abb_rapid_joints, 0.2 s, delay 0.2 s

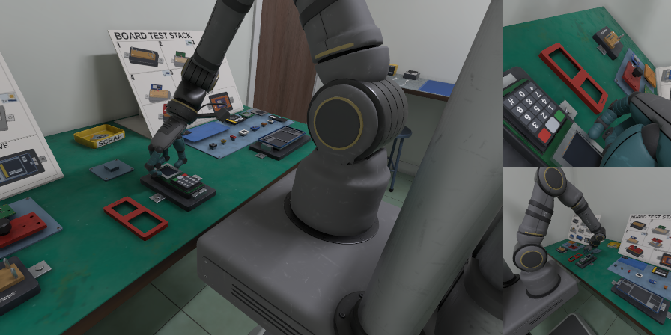R joints 7 25 0 120 49 53 -134, 390 61 28, 0 0 -100, 0 100 0, 22, tips 14 15 91, 14 63 92, 5 38 53. Torso joints 508. Base. Camera -38 381 341, 49 -72 -49, -80 -60 9
MoveAbsJ [7.4,25.1,-0.3,120.2,49.1,52.6,-134.5], vmax, fine, tool0;
g_MoveTo 22.5;
Set_thumb [13.5,15.2,90.7];
Set_index [14.1,62.7,91.8];
Set_middle [5.2,37.7,52.6];
Set_torso [508.2];
Set_base [0.0,0.0,0.0];

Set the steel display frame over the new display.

MoveAbsJ [7.2,24.9,-0.5,120.3,49.1,52.7,-134.5], vmax, fine, tool0;
g_MoveTo 19.3;
Set_thumb [13.5,15.7,90.7];
Set_index [14.1,62.3,91.8];
Set_middle [5.2,37.7,52.5];
Set_base [0.1,0.0,0.0];
